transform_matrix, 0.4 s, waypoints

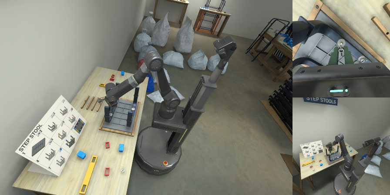R 528 137 104, -1 0 -100, 70 -71 0, 15. Base. Camera 295 918 1047, -2 -73 -68, -98 -12 16
matrix: 0.711 0.703 -0.006 0.528 0.703 -0.711 -0.002 0.137 -0.006 -0.002 -1.000 0.104; gripper: 0.015
base: 0.000 0.000 0.000

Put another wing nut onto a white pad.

matrix: 0.711 0.703 -0.005 0.529 0.703 -0.711 -0.002 0.138 -0.005 -0.002 -1.000 0.070; gripper: 0.000
